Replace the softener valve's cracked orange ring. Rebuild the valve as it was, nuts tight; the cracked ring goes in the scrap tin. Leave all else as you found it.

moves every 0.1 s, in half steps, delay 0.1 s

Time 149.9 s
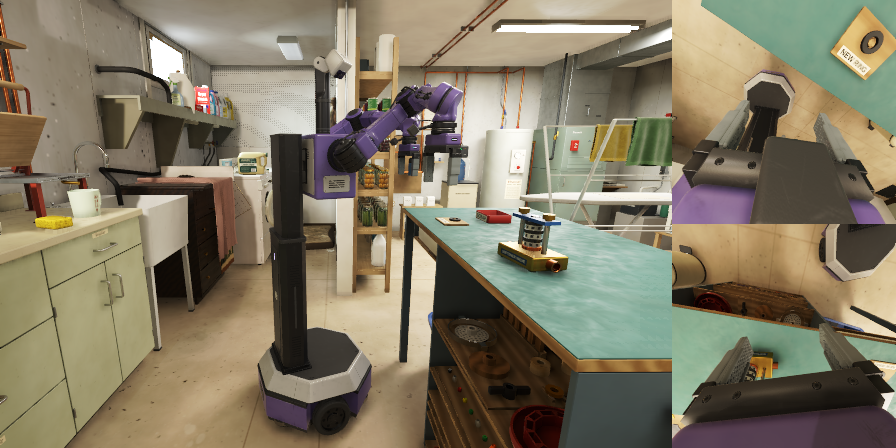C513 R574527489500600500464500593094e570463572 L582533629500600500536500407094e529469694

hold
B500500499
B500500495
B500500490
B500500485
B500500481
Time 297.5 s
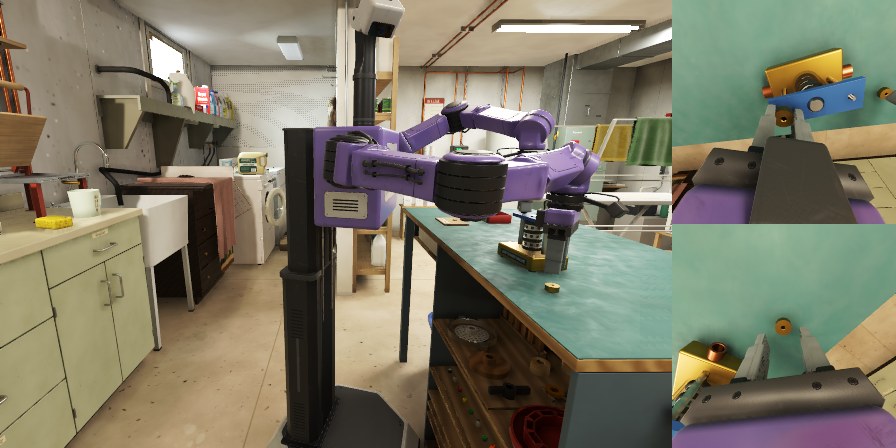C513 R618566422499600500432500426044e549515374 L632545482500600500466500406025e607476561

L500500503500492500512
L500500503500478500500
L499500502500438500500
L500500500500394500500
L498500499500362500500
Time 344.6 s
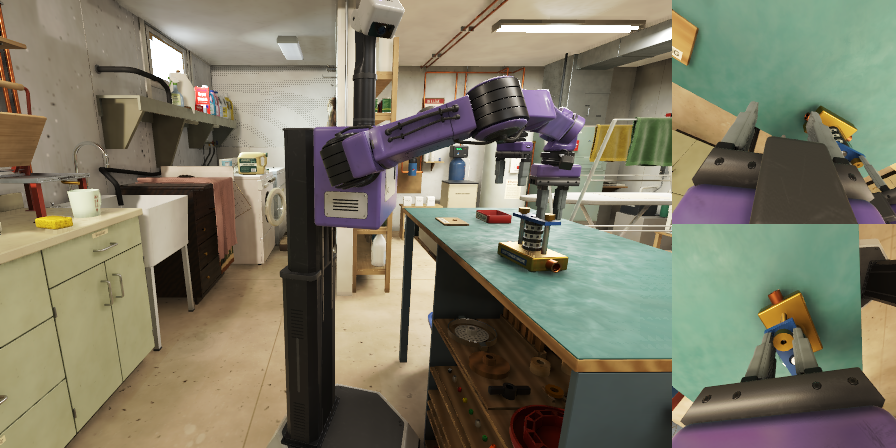C513 R635546459500600501404500527027e570486405 L642532525500600500544500410071e593477593

R497500493499650502500e489454526
R497500493499650502500
R496500495499650502500e488456531
R496498495499652502500
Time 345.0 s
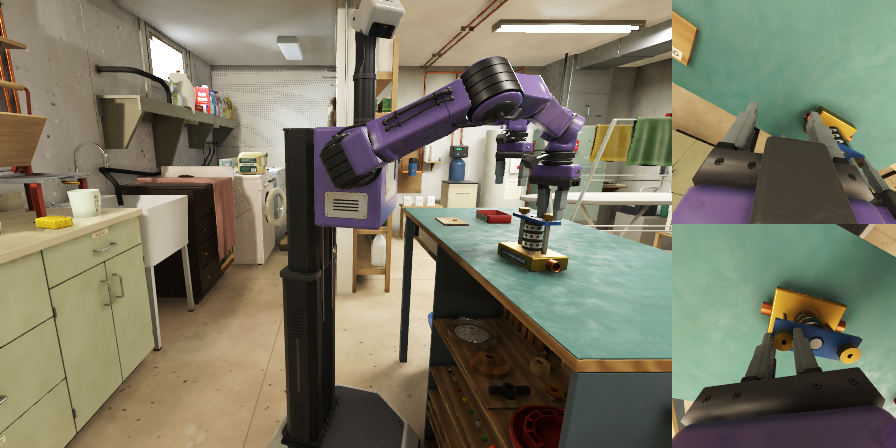C513 R635546458501600500458500591027e567478409 L643532525500600500544500410071e593477593

R496498495500652503500
R495498496500652503500e485458541
R495498496500650500500
R497498498500646500500e487466542
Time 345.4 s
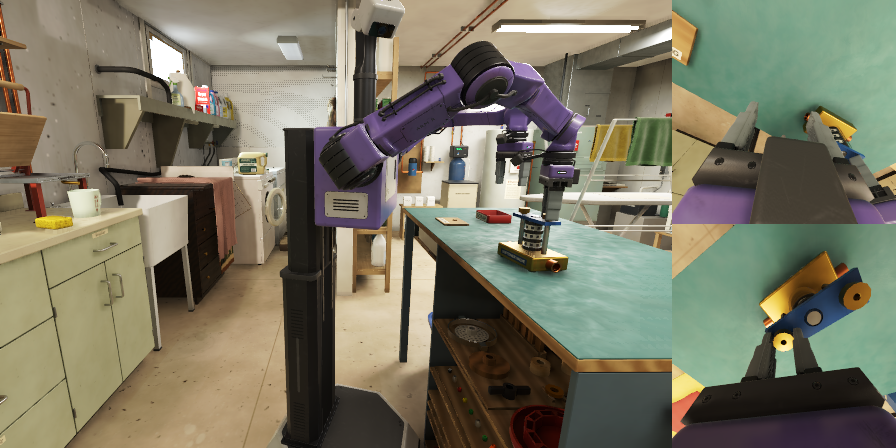C513 R635546458500600500543500591027e565470415 L643532525500600500544500410071e593477593

R497498498500628500500
R500498497500602500500
R500498497500562500500
hold
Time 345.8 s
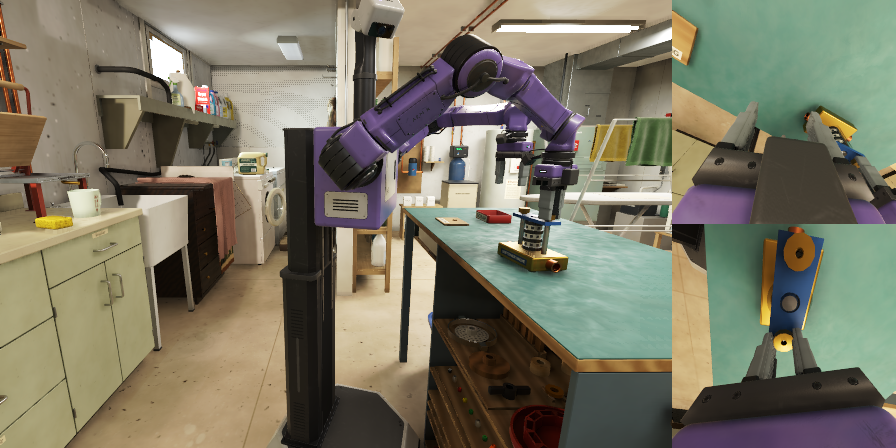C513 R635546458500600500593500537025e563465422 L642532525500600500544500410071e593477593

hold
R498498499500506500500
hold
hold
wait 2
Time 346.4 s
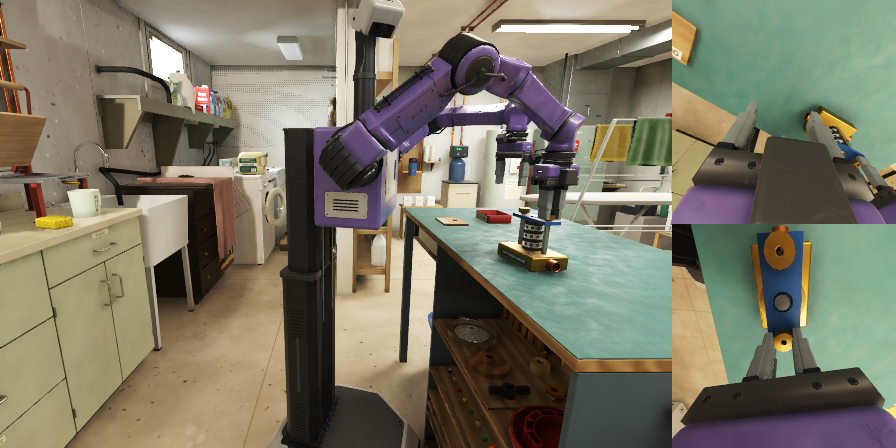C513 R635546458500600500597500526025e563464423 L642532525500600500544500410071e593477593

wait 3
R498498499500530500500
R498498499500554500500
R498498499500554500500
hold
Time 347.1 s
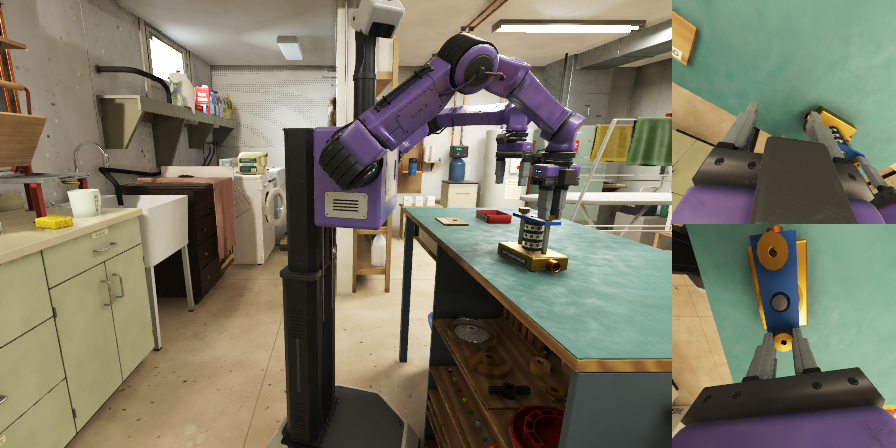C513 R635546458500600500599500515025e562463425 L642532525500600500544500410071e593477593

R498498499
hold
hold
R498498499500532500500e498496506
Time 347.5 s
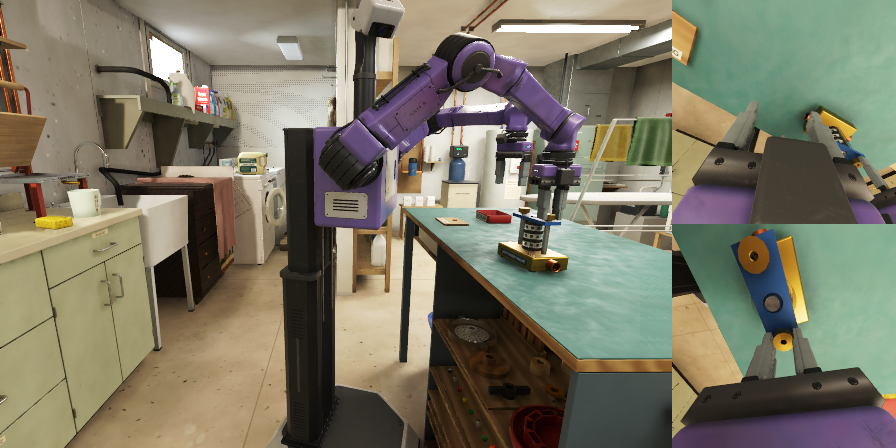C513 R635546458500600500600500501026e562462426 L642532525500600500544500410071e593477593

R498498499500554500500
R498498499500554500500
hold
hold
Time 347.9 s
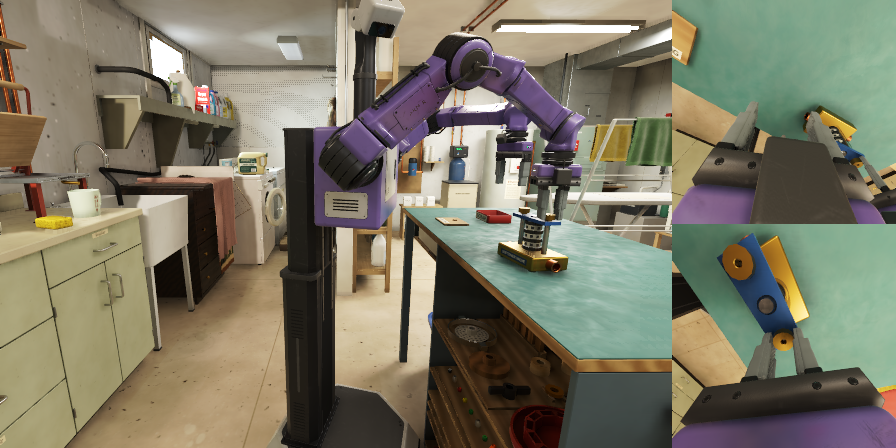C513 R634546458500600500598500480027e561462428 L642532525500600500544500410071e593477593

hold
R500498500
hold
hold
R500498500500502500500
R502498501
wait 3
R502498501500502500517
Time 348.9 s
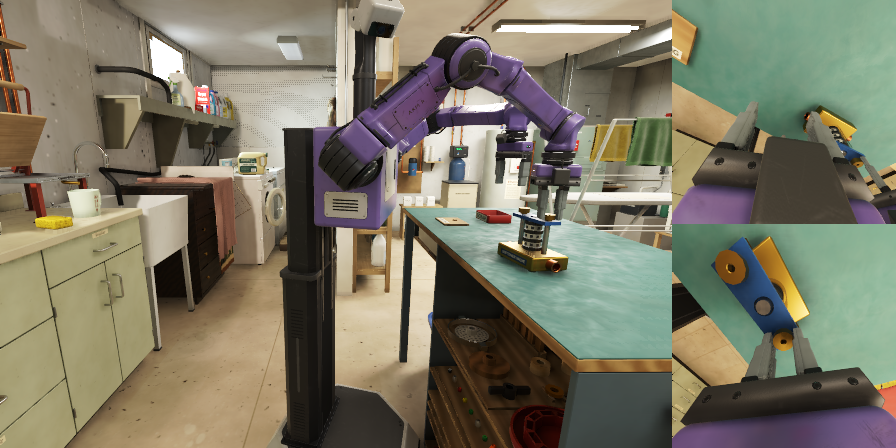C513 R634546458500600500597500475027e561462429 L642532525500600500544500410071e593477593

hold
hold
hold
R498490499
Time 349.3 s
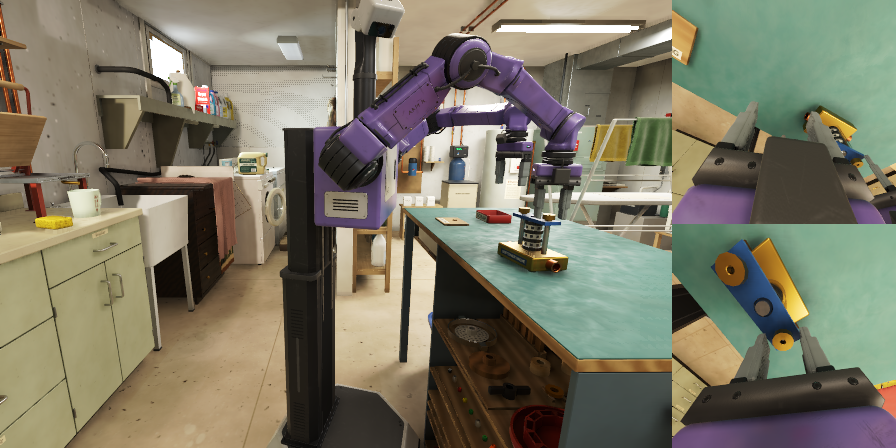C513 R635546458500600500597500475044e561461429 L642532525500600500544500410071e593477593

R496474499500498500500
R478458496500482500507
R445446490500456500500e453460459
R411444483500430500508e432450434
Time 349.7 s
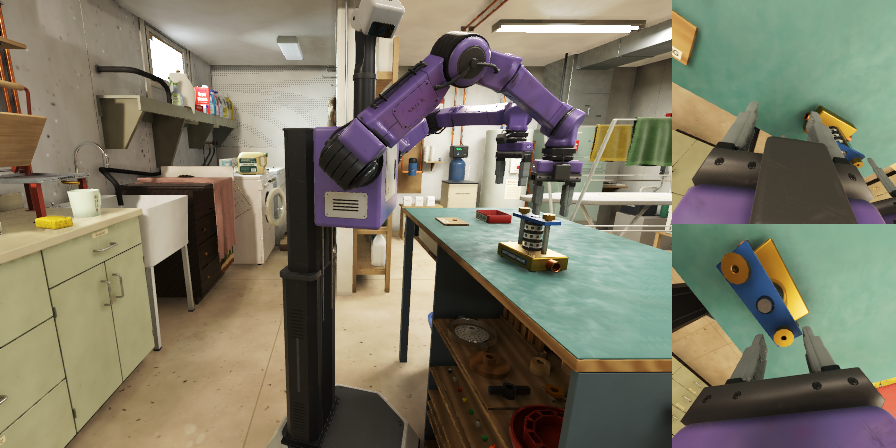C513 R634542458500600500597500477051e560460429 L642532525500600500544500410071e593477593

R386446477500410500500e419450414
R374452476500402500508e412460407
R372456477499398502500e411472404
R386464480499408502503e421486414
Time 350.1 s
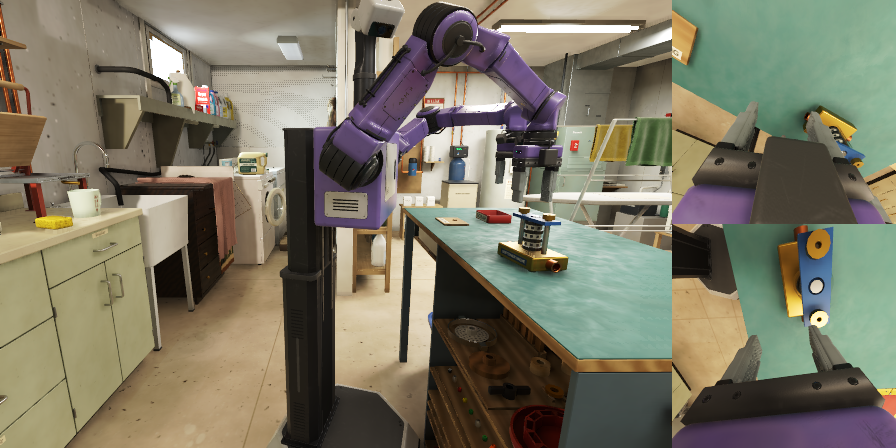C513 R618534455501600500598499521067e548452416 L642532525500600500544500410071e593477593

R410472485499426502500e440496432
R441482490499452502500
hold
R490496497500490503500
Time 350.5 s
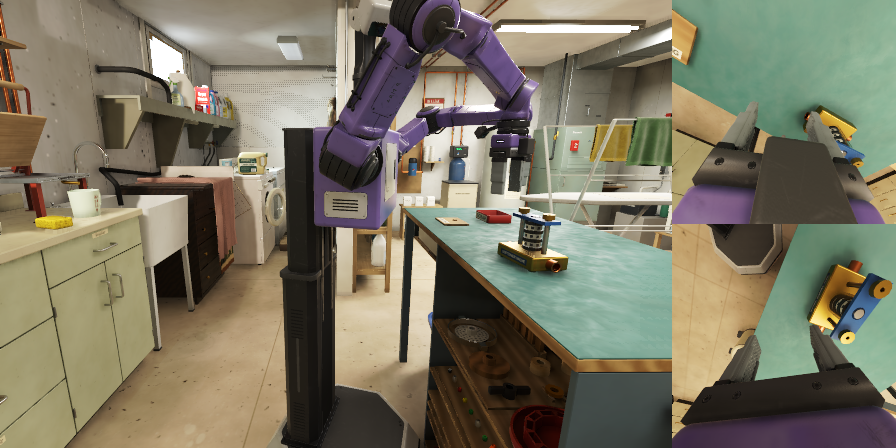C513 R602528452501600500579499562070e536450404 L642532525500600500544500410071e593477593

hold
hold
hold
hold
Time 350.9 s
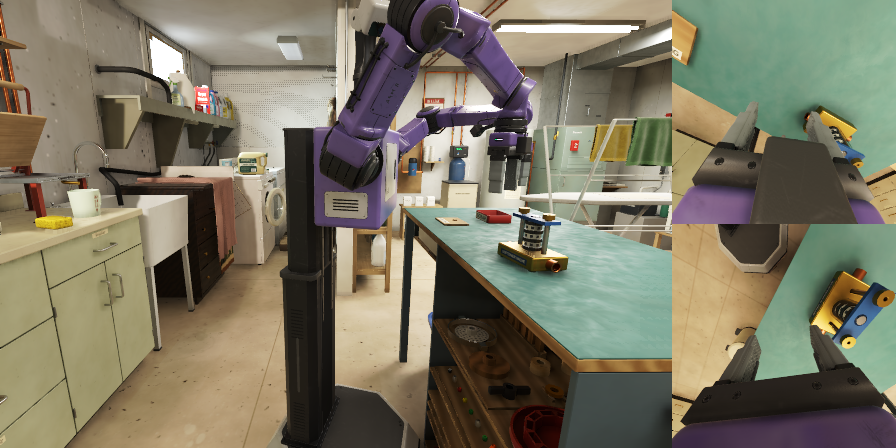C513 R600528451500600500576500565070e535450403 L642532525500600500544500410071e593477593

hold
hold
R497502500
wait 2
R500500500
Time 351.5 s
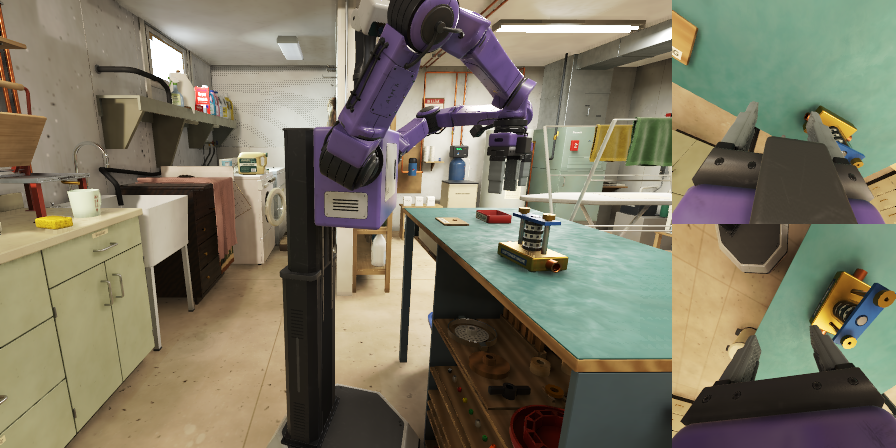C513 R600528451500600500576500565070e535450403 L642532525500600500544500410071e593477593

hold
hold
hold
hold
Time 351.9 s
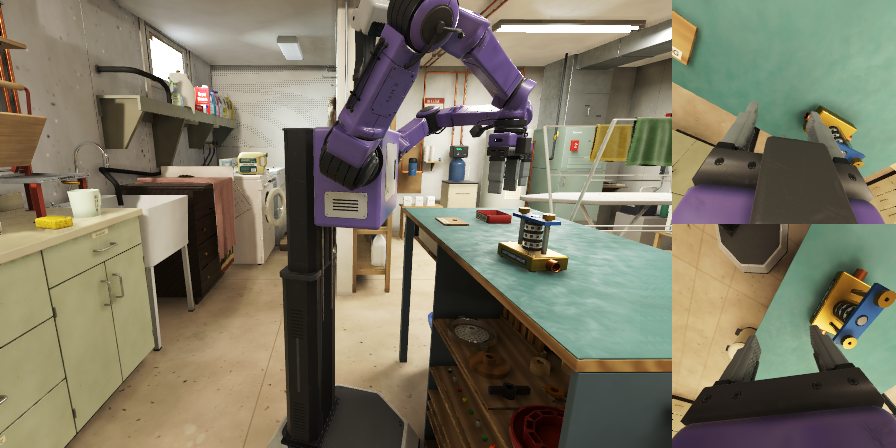C513 R600528451500600500576500565070e535450403 L642532525500600500544500410071e593477593

hold
hold
hold
hold
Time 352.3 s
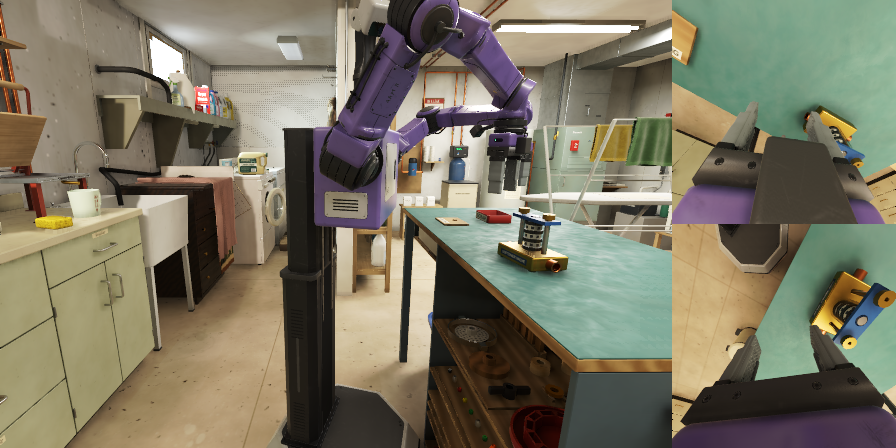C513 R600528451500600500576500565070e535450403 L642532525500600500544500410071e593477593

done
